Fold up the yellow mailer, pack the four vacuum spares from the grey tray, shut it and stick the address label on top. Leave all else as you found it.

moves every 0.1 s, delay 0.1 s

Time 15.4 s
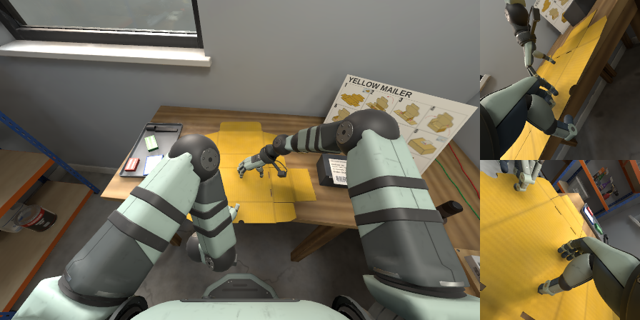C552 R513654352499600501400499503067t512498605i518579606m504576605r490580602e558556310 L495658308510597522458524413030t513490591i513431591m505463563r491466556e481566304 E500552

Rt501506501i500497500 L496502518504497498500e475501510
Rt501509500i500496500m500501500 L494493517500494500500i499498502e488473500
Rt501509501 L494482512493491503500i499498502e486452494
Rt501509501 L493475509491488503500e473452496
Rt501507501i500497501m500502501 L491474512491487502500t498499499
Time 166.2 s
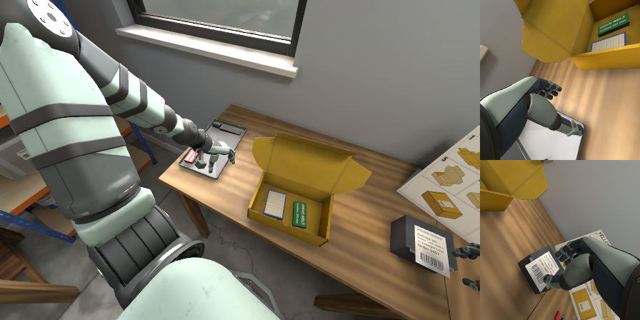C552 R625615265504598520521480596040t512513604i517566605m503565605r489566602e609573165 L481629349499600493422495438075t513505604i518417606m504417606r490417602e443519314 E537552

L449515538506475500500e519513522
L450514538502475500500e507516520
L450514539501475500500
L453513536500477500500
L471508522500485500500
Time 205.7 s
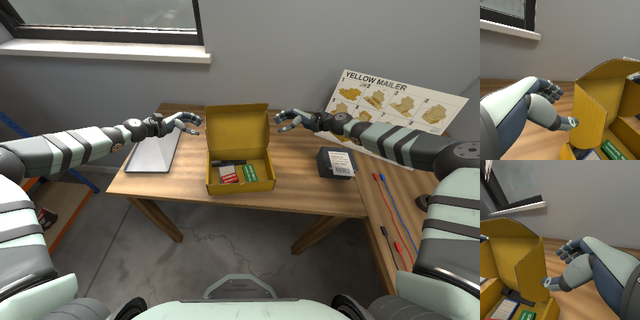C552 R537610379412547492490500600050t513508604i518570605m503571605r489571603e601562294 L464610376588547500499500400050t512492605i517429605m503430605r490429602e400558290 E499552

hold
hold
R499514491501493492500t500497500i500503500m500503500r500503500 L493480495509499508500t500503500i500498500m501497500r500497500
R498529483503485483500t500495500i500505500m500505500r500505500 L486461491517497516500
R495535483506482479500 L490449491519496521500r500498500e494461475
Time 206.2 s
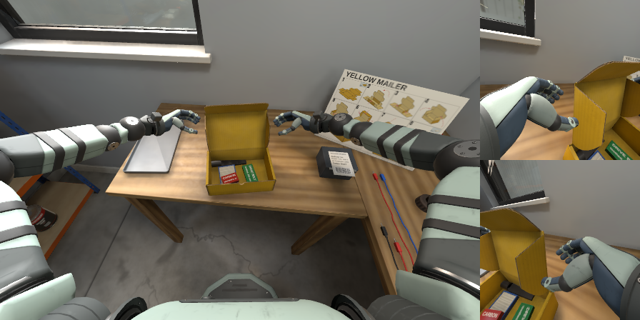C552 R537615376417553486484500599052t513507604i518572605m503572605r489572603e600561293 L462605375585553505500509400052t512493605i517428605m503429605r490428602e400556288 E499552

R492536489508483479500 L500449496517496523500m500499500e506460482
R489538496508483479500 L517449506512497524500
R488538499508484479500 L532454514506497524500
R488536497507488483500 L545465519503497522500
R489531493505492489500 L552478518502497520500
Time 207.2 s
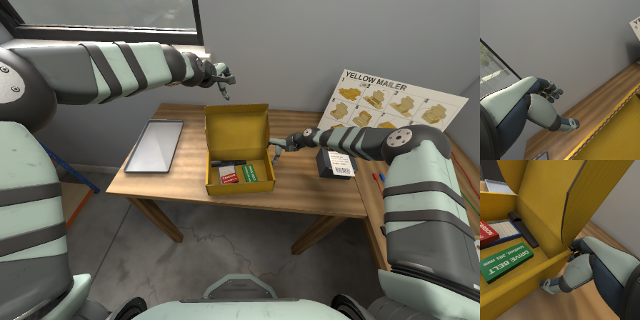C552 R529645368457587474449500586060t513503604i518576605m503575605r489576603e582562305 L496581388530591528491532406055t512495605i517427605m504427605r490426602e441525291 E499552

L535515494503499507500
L517510492
L504503495501500501500
hold
hold
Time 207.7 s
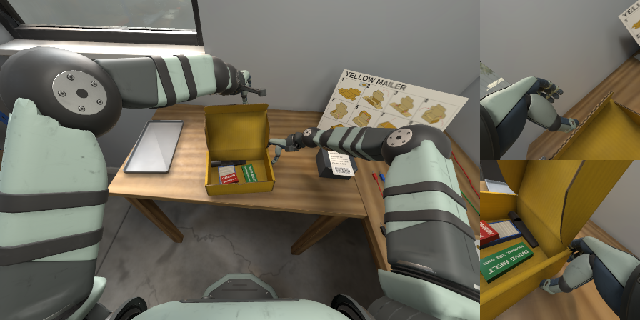C552 R529645368457587474449500586060t513503604i518576605m503575605r489576603e582562305 L508586388521593531489534407055t512495605i517427605m504427605r490426602e457528293 E499552

hold
hold
L501498480499500500500
L503497461497500500500
L504500453496500500500
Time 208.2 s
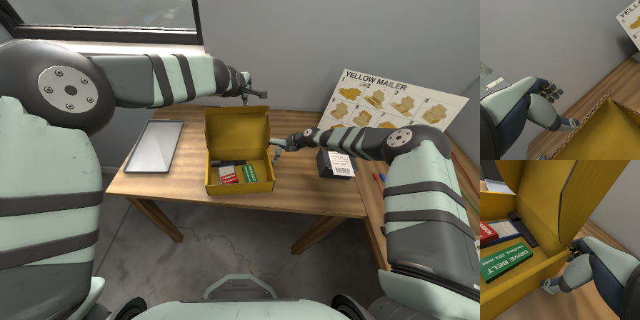C552 R529646368457586474449500586059t513503604i518576605m503575605r489576603e582562304 L509586382521593530489533406055t512495605i517427605m504427605r490426602e456526291 E499552

L503506453495500500500t501500500
L504512455495500501500
L504516458495500501500e497492491
L504521460
L503525462
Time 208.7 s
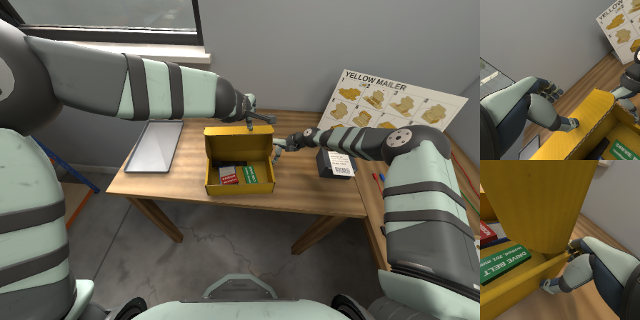C552 R529645368457586474449500586059t513503604i518576605m503575605r489576603e582562305 L511592358520595523489525404054t513494605i517427605m504427605r490426602e454516282 E499552

L502529467503500499500
L502532473507500499500
L501534481510500499500t501501500
L501534488512499499500
L499532496511499499500
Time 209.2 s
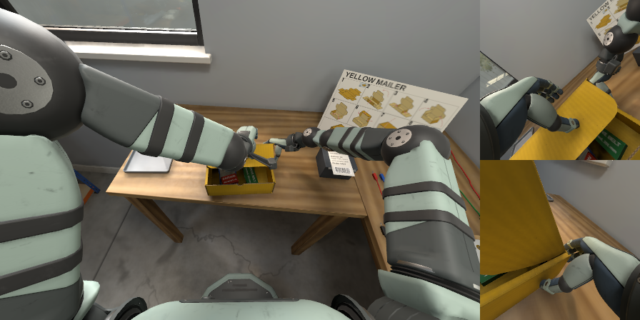C552 R529645369457587474449500586059t513503604i518576605m503575605r489576603e582563305 L512608346521591535489538408056t513495604i517427605m504427605r490426602e464520284 E499552

L499529503508500499500e515527522
L498525509506500499500e502528526
L496522512505500499500t499498500e499526523
L496521507504499499500e500525520
L498522499504499500500t498495500e501529520
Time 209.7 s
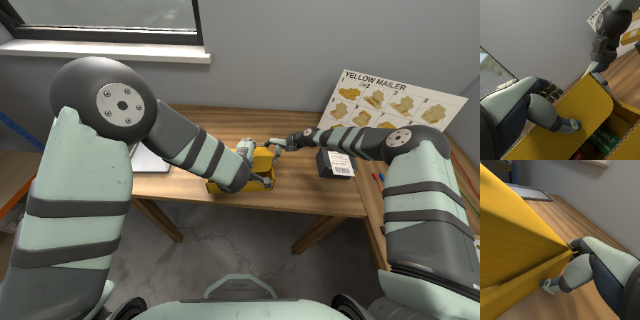C552 R529645369457587475449500586061t513503604i517578605m503575605r489576603e581562305 L511620348523587543489547412058t514498604i517427605m504427605r490426602e467529292 E499552

Ri500497501 L500522494505499500500e502533521
Ri500496501 L500521490505499500500t498495500e503535519
L502515486500500500500t498495500e502522511
Ri501495500 L505509484494500501500t498494501i500502501
L507504484488500501500
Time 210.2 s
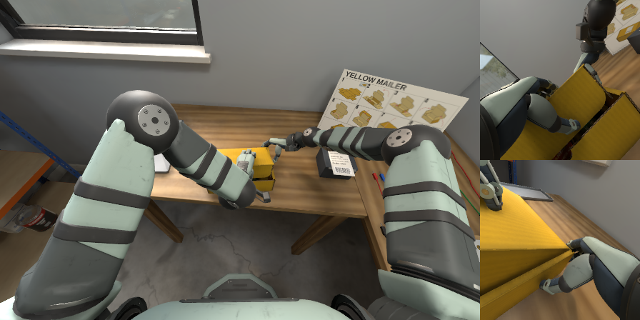C552 R529645368457586474449500586060t513503604i517575606m503575605r489576603e582562305 L513629343523586545489548413060t512497604i517425605m503424605r489425602e468543300 E499552

R499499498i501497500 L507502485484500502500t499493501i501503501
Rt500500501 L505502488482500502500t501495500i500503500m500502500
Ri500501500 L502504490480500502500t502494500i500504500
Rt500501501 L501506491480501502500e483494500
Ri500502500 L500507492482501502500t501504500i500499500m500504500
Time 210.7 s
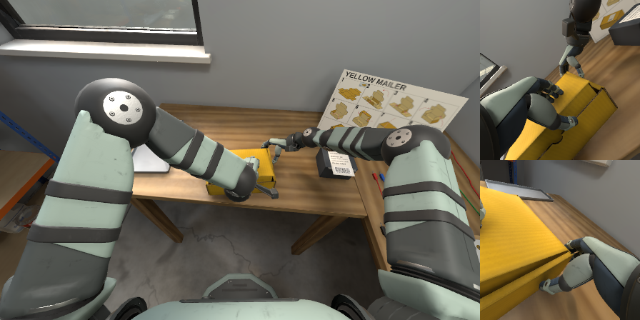C552 R529645368457586474449500586060t512502605i518574605m503575605r489576603e581562305 L515631337519596518489521403051t512489605i518429606m503424605r490426602e462538300 E499552

Rt500502500 L500505495489500501500
L500502497495500500500m500504500
Lm500504500
Rt501502500
hold
L499501499
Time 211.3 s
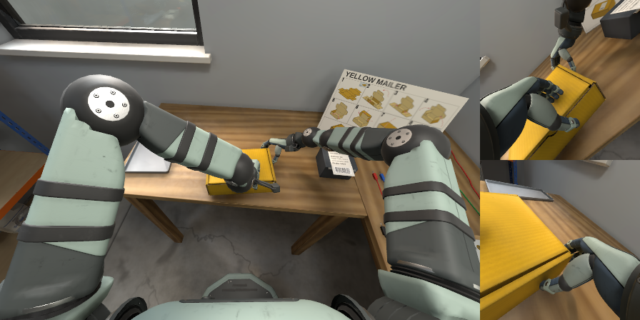C552 R529645368457586474449500586060t512503605i518575605m503575605r489576603e581562305 L515633335518598505488507401054t513494605i518427606m503427605r490426602e458537300 E499552

L499503499
L499503499
L499502499
hold
L499502499m500501501
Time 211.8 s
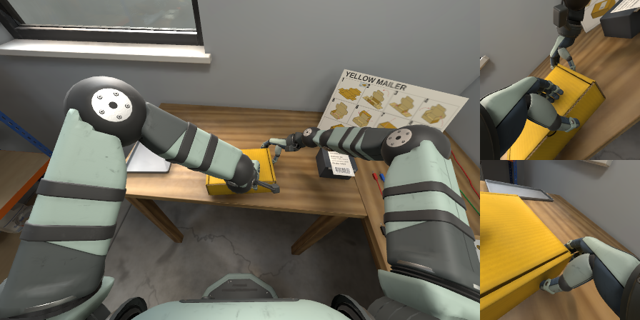C552 R529645368457586474449500586060t512503605i518575605m503575605r489576603e581562305 L515634335518598505488507401054t513494605i518427606m503428605r490426602e459538300 E499552

L500503499m500500501
hold
hold
hold
R518482506t501500500r500498500 L490477499500502500500t500498500i500502500m500504500r500503500
R536464511502501500500t501505500i500498500m500498500r500494500 L478457500500504500500t500497500i500504500m500505500r500505500
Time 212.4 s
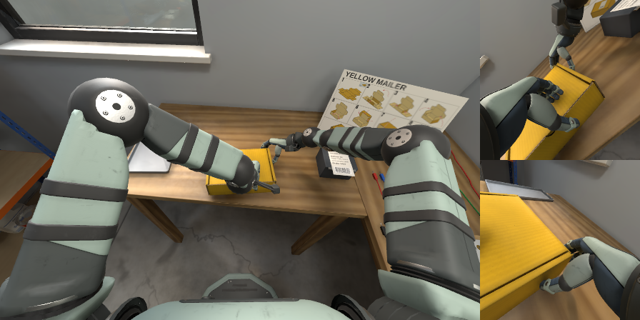C552 R529645368457587474449500586060t512503605i518575605m503575605r489576603e581562305 L516635335518598505488507401054t513494605i518427606m503428606r490426602e459539300 E499552

R546454503506505498500t500512500i499494500m500496500e528472479 L459461500501508501500
R545454489510509496500t501520499i499489500m500494500 L442480499502512501500t500496500i500504500r500504500
R544454483512511495500t500499500i500499500m500498500r500499500 L432489501502514501500i500503500
R541457483512512496500t500497500i500499500m500496500r500497500 L430491502502514501500t500501500i500500499e412514475
R534469485505516500500t499497500i500498500m500494500r500493500 L431491502502514501500t500496499i500503499m500502499
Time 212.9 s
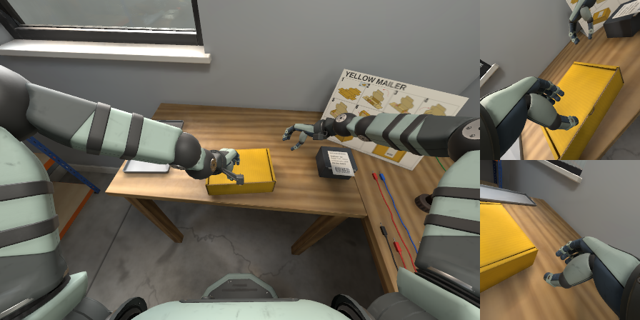C552 R552624369459591490459491591039t513517605i517567606m503571605r489570603e595546292 L493621335517598503472508404045t513490605i518432606m503433606r490432602e428530292 E499552

R525481488498519505500t500505500i500492500m500491500r500490500 L432492501502514501500t500499500i500501500m500500499
R515493492491522510500t500510500i500489500m500489500r500495500 L433491502502514502500t500497500i500502501m500501500
R508500494488524514500t500505499i500497499m500499499r500496500 L432492502501514502500t499500500i500500501m500499500
R506504495486525516500t500512497i500494498m500497499r500496500 L432492502501514502500
R506504494486524517500t500501500i500497500m500498500 L432492501502514502500e470524464
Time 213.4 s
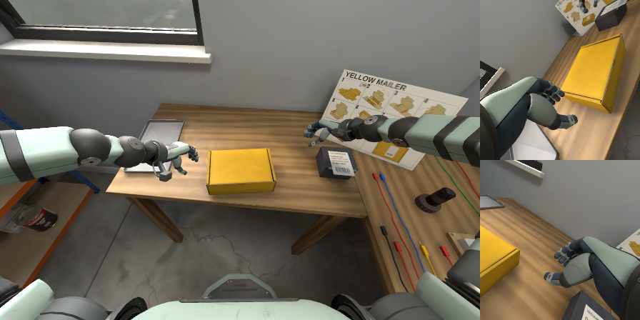C552 R564615364446584503500496600030t513519604i517561605m503561605r489561603e606539277 L455616337516599501447510416042t513488605i517434606m503434605r490432602e388543266 E499552

R505504493486524517500i500500501m500500501 L433491500502514502500e479521472
R506504493486524517500t500505499i500497500m500498500 L438492499501513502500
R506504493487523517500t500499500i500499500m500499500 L461495499501509501500
R506504493487523517500t500502500i500497500 L487498499
R506504492487523518500t500506499i500495499m500497500 L500499499
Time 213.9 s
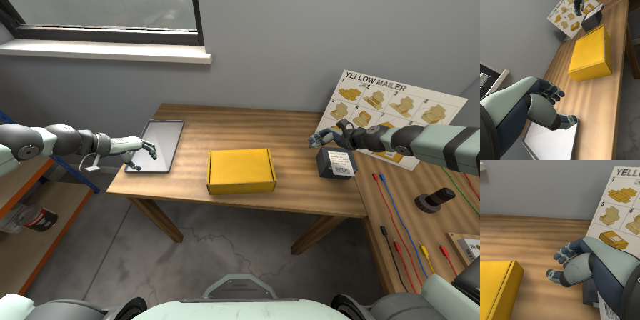C552 R567617361426566513539527588022t513523604i517557605m503559605r489558603e612543273 L427613338516599500430511429042t512488604i517434606m503433605r490432602e382550256 E499552

R506504492487523519500t500498501i500501500m500501500
R506504492487523519500m500499500
R505504492488523519500
R504503492488523520500
R504503492488522520500
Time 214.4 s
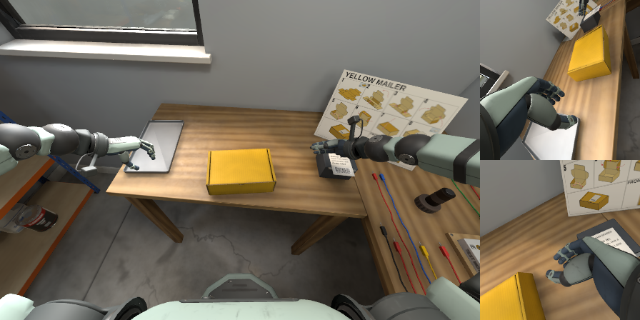C552 R569619358417545532555558561024t513522605i517557605m503558605r489558603e615546269 L427613338515599500430511429042t512488604i517434606m503433605r490432602e381550256 E499552

R505503491488522520500
R504503491489522521500
R504503491489522522500
R504503491489521522500
R504503491489521522500
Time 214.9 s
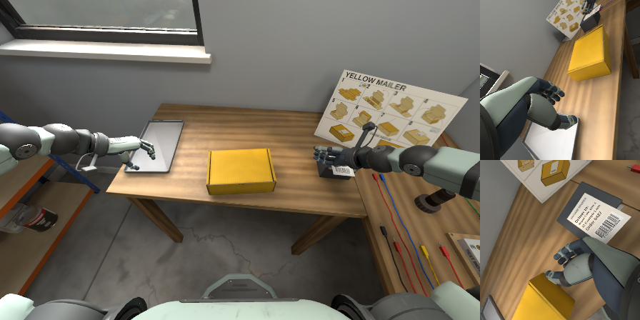C552 R571620355422524558544586524024t513521605i517558605m503558605r489558603e620552264 L427613338515599500430511429042t512488604i517434606m503433605r490432602e381550256 E499552

R503503491489520522500
R503503492489520523500
R503502492490519521500
R502501494494512513500
hold
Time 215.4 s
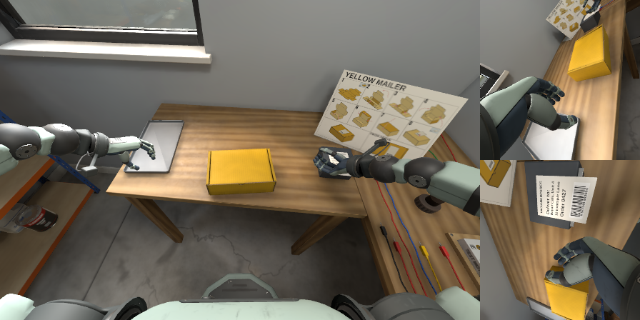C552 R574621352444509582507600493024t513521605i517558605m503558605r489558603e625561257 L427613338515599500430511429042t512488604i517434606m503433605r490432602e381550256 E499552

hold
R500499499500500500500
hold
B500500499
B500500489
B500501472
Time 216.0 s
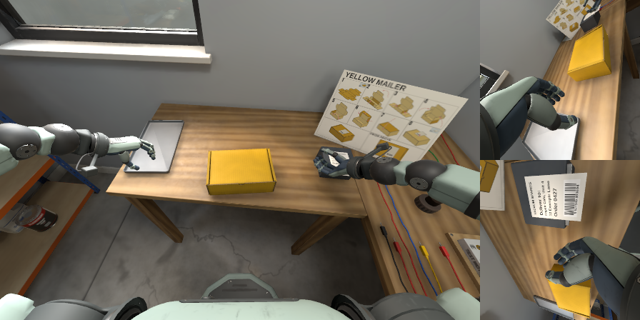C552 R574621352445509583505600493024t513521605i517558605m503558605r489558603e625561257 L427613338515599500430511429042t512488604i517434606m503433605r490432602e381550256 E499552

B499501455
R501500499 B499501444
B500501441
B500502447
B499501461
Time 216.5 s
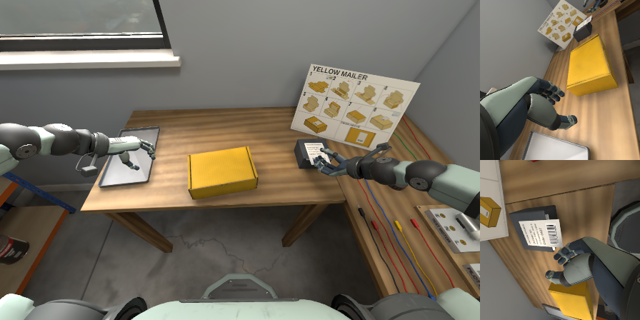C552 R574621352445509583505600493024t513521605i517558605m503558605r489558603e625561255 L427613338515599500430511429042t512488604i517434606m503433605r490432602e382550259 E499552

B499500479
hold
hold
hold
hold
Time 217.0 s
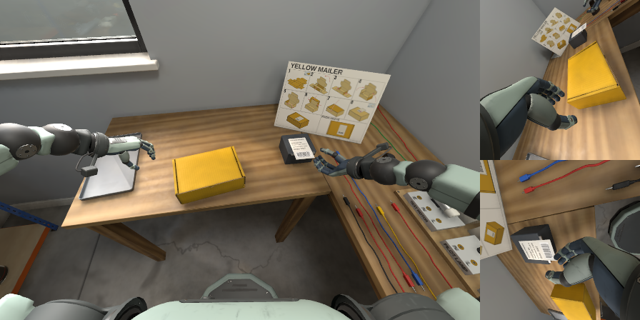C552 R574621352445509583505600493024t513521605i517558605m503558605r489558603e625561257 L427613338515599500430511429042t512488604i517434606m503433605r490432602e381550257 E499552

hold
hold
R498518502t500501500i500499500m500499500r500499500
R496535506500501500500t500505499i500498500
R494539510t500501500i500499500
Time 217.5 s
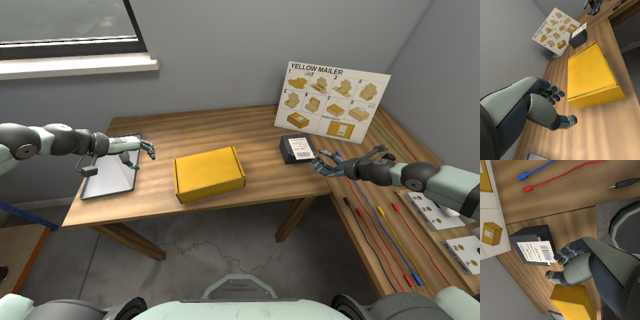C552 R573626353445509583505600492024t513521605i517557605m503557605r489558603e625561259 L427613338515599500430511429042t512488604i517434606m503433605r490432602e381550257 E499552

R493531513501501500500t500502500m500499500r500497500
R491519513t500499500i500499500
R491508512t500504499i500498500
R491502512t500501500i500499500
R491500512t500499500
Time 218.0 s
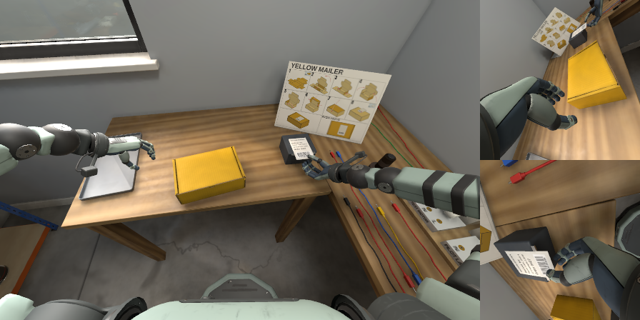C552 R568638360446508584504600493018t513525604i517555605m503556605r489555603e618562275 L427613338515599500430511429042t512488604i517434606m503433605r490432602e381550256 E499552

R494500508t500503500i500498500m500499500
Rt500500501i500499500
Rt500501500m500500501
Rt500505499i500497500m500498500r500495500
Rt500503500m500497500r500496500
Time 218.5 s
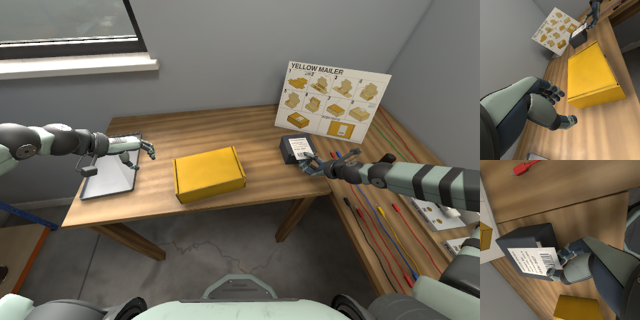C552 R567638363446508584504600493017t513525605i517554605m503556605r489554603e616562277 L427613338515599500430511429042t512488604i517434606m503433605r490432602e381550256 E499552

Rt500504500i500496500m500494500r500494500
Rt500503500i500495500m500495500r500494499
Rt500504500m500495500r500494500
Rt500504500i500495500m500494500r500494500
Rt500504500i500495500m500495500
